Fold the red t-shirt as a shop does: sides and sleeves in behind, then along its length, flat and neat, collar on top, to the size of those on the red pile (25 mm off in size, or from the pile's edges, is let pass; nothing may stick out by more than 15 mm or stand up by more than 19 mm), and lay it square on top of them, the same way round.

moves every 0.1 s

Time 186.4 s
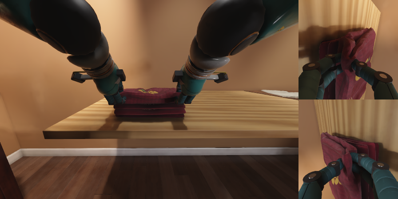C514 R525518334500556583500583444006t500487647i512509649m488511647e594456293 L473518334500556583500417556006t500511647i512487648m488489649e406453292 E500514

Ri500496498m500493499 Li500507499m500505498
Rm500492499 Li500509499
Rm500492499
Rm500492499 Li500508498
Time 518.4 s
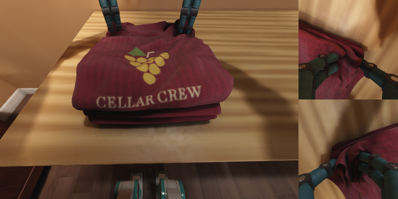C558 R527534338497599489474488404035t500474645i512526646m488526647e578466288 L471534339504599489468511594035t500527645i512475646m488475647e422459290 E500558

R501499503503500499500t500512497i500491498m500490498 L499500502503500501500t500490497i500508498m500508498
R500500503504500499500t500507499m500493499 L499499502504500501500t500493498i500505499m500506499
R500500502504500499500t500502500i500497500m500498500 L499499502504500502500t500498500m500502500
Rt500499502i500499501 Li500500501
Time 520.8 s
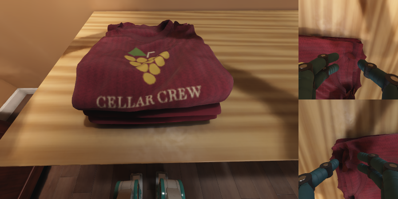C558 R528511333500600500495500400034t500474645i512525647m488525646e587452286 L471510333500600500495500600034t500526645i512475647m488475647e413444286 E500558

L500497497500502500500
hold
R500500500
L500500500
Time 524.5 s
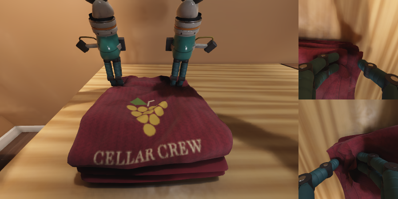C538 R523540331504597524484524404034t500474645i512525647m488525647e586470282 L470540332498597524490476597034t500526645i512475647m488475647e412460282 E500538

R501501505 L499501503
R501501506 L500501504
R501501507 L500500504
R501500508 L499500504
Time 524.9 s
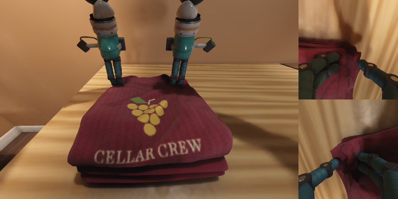C538 R523540333504597524483524404034t500474645i512525647m488526647e585471282 L470540334498597524490476597034t500526645i512475647m488475647e412461282 E500538

R501500508 L499500505
R501500508 L499500505
R501500507m500499499 L500500504
R502500507 L500501504
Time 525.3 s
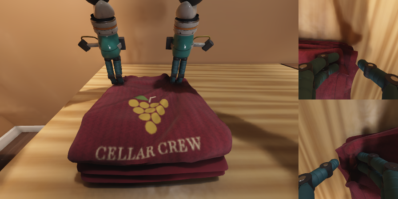C538 R524540337504597524484524404034t500474645i512525647m488525647e584471283 L470541336498597524490476597034t500526645i512475647m488475647e413461282 E500538

R501501506 L499501503
R501501504 L499500502
R500500502
L500500501
L500500501
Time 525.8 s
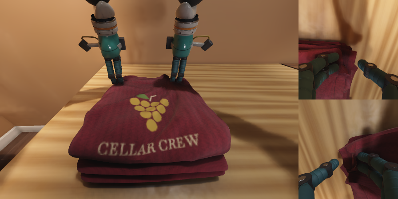C538 R524540338504597524484524404034t500474645i512525647m488525646e583471283 L470541337498597524490476597034t500526645i512475647m488475647e413461282 E500538

hold
hold
Rm500500501
hold
L499500500
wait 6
Lm500501499
Ri500501500m500499499
hold
hold
Lm500499501
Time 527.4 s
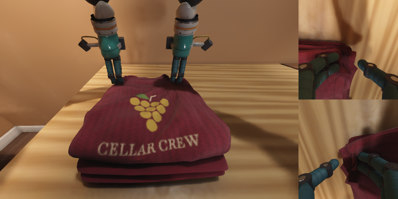C538 R524540338504597524484524404034t500474645i512526647m488525646e583471283 L469541337498597524490476597035t500526645i512475647m488475647e413461282 E500538

hold
Ri500499500
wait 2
R500496500 L500496500
R500490500 L500492500
R500485500 L500487500
R500482500498499500500 L500484499
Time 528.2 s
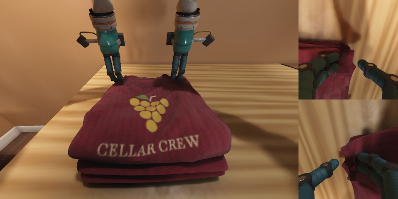C538 R524537338504597524484524404034t500474645i512525647m488525646e584469283 L469537337498597524490476596035t500526645i512475647m488474647e412460282 E500538

R501480498496496500500m500500501 L501481497497502500500
R502479494494494501500 L501479495493503500500
R503482490493493501500 L501481493492503500500
R504486489493494501500 L500484491494503500500
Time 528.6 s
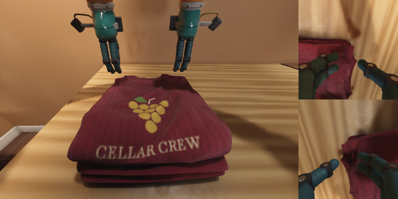C538 R525528335502599516491516402034t500474645i512525647m488525647e585465282 L470529334498599517493483598035t500526645i512475647m488474647e412456281 E500538

R504490489495495501500 L500488490495503499500
R503493491496496500500 L501491491496503499500
R501497495 L501495495497501500500
R500499498
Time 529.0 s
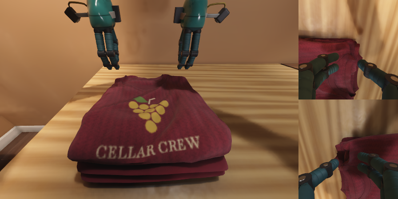C538 R526525332501599510497511401034t500474645i512525647m488525647e587463282 L470525331500599511496489599035t500526645i512475647m488474647e411454281 E500538

L500500500
hold
L500501500
R500503502501500500500 L500504502502500500500
R498508504503501500500 L500508504504499500500
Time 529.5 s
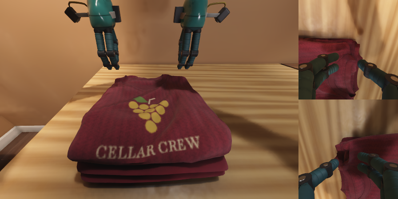C538 R526525332501599511497511401034t500474645i512525647m488525647e587463282 L470525331500599512496488599035t500526645i512475647m488474647e411454281 E500538

R497512504505503500500 L499513505505499500500
R497515504506503500500 L499516505506498500500e500503500
R498518503507503499500 L499519504507498500500
R498520503508504499500 L500520504507499500500
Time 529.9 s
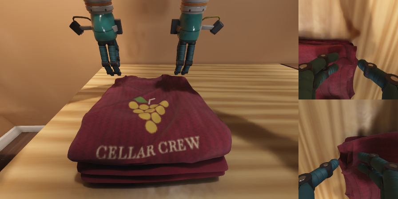C538 R525531334502598520492520402034t500474645i512525647m488525647e587466282 L470532333499598520494480598035t500526645i512475647m488474647e411456281 E500538

R499521502 L500521502504499501500
R500518501e499506500 L500518501
R501515501 L500514501501500500500
R500512500 L500511500
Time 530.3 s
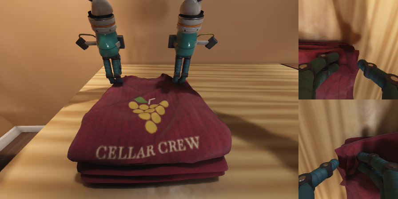C538 R525539334503597524490524403034t500474645i512525647m488525647e586470282 L470540334498597524493476597035t500526645i512475647m488474647e412460281 E500538

R500507500 L500507500
Rm500500499 L500503500
hold
hold
Rm500501500
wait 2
Ri500501500
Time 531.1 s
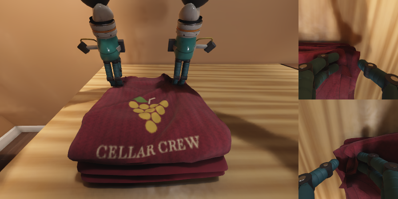C538 R525541334503597523490524403034t500474645i512525646m488525646e586471282 L470542334498597524493476597034t500526645i512475647m488475647e412461282 E500538

Rm500502501
hold
R500501501 L500500502m500500499
R500501502 L500500503
R500501504 L500500504
R501500504 L500501505
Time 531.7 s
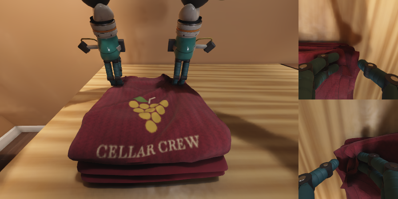C538 R525541335503597523490523403035t500474645i512526647m488526647e585471282 L470542335498597524493476597034t500526645i512475647m488475646e412461282 E500538

R501500505 L500501505
R501500505501500500500 L500500505
R500501504m500499500 L499500505m500500501
R500501503i500499500 L499500504
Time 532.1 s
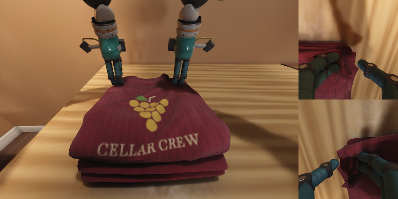C538 R525541337502597524490524403035t500474645i512526647m488526647e585471282 L469542337498597524493476597035t500526645i512475647m488475646e413462282 E500538

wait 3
Rm500499499 Lm500501500
hold
hold
Rm500499500
R500499500 L500499500
R500495500m500500501 L500495500
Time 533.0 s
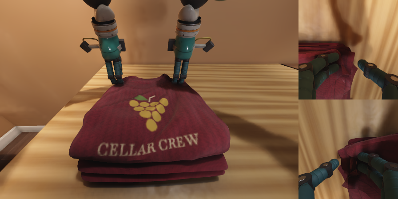C538 R525541337503597524490524403034t500474645i512525647m488525646e585471282 L469542337498597524493476597034t500526645i512475647m488475647e413462282 E500538

R500490500499500500500i500499500 L500491500499500500500
R500488500497499500500 L500488500497500500500
R501488500495498501500 L500489499495501500500
R502490498492497501500 L500491497492502499500
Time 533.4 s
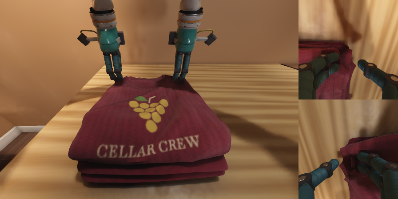C538 R525537337502598520492520402034t500474645i512525647m488525647e585469282 L469537337499598521494479598034t500526645i512475647m488475647e413460282 E500538

R503493496490496501500i500501500 L499493494490502499500
R503497494491496501500 L499496493491502500500
R503499495494497500500 L499499494493501500500
R502499497497499500500
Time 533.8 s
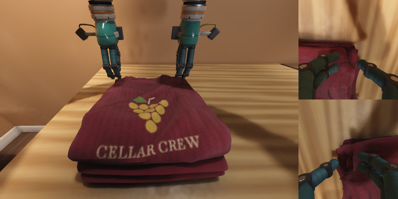C538 R527535335500600508497508400034t500474645i512525647m488525647e584468283 L469535334500600508496492600034t500526645i512475647m488475647e415460282 E500538

L500500499
hold
hold
L500501500
L500506500
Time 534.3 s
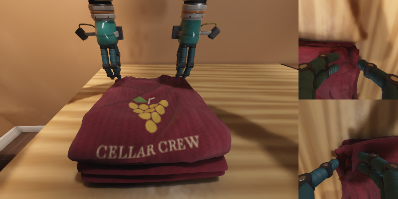C538 R527534335500600507497507400035t500474645i512526647m488525647e584468283 L469535334500600507496493600034t500526645i512475647m488475647e415460282 E500538

L500512499
R500501500 L499515499501500500500
L499514499
L500508499
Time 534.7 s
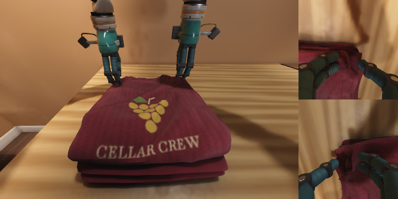C538 R527535335500600507497507400035t500474645i512526647m488525647e584468283 L469541334500600508496492600034t500526645i512475647m488475647e415463283 E500538

hold
hold
hold
L500500499t500496500i500505500m500505500
L500500498501500500500
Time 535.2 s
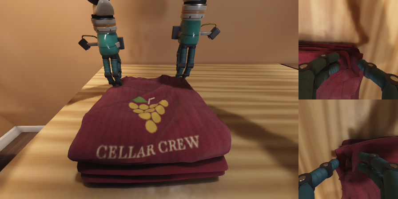C538 R527535335500600507497507400035t500474645i512526647m488525647e584468283 L469541333500600508496492600031t500525645i512477647m488477647e415463283 E500538

L500500497t500496500i500505500m500505500
L500500497501500500500t500496500i500505500m500505500
L500500497502500500500t500496500i500505500m500505500
L500500497t500496500i500505500m500505500
